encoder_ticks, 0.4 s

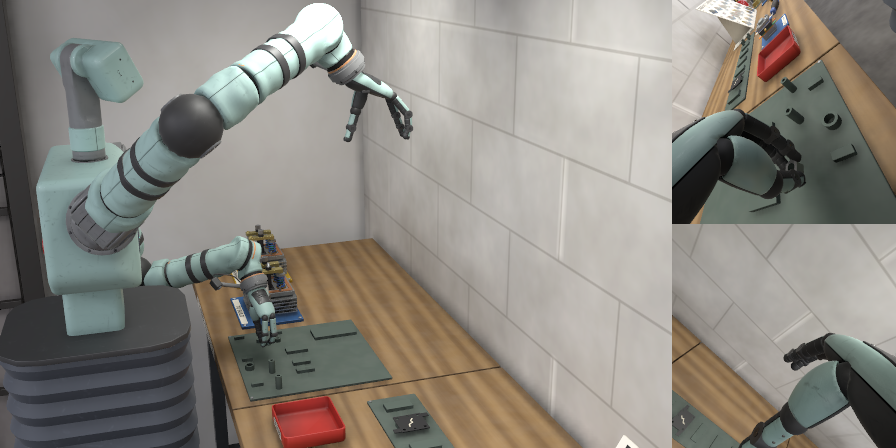R joints 130 79 -96 89 -106 95 -172, 484 -284 1464, 0 0 -100, 100 0 0, 81, tips 13 -10 103, 18 89 104, 3 90 105. L joints 2 18 -22 115 70 -95 -9, 323 98 927, 0 -1 -100, -38 93 0, 7, tips 13 -29 105, 21 -48 105, 5 -48 106. Torso joints 405. Base. Camera 85 -1639 1756, 22 93 -30, 97 -24 -3
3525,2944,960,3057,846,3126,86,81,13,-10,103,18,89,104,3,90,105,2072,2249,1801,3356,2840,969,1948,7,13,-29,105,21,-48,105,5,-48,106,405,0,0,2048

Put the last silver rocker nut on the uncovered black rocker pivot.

3524,2943,959,3056,846,3124,87,81,13,-10,103,18,89,104,3,90,105,2023,2237,1864,3432,2753,954,2098,0,14,-40,101,19,-42,103,5,-42,103,405,0,0,2048
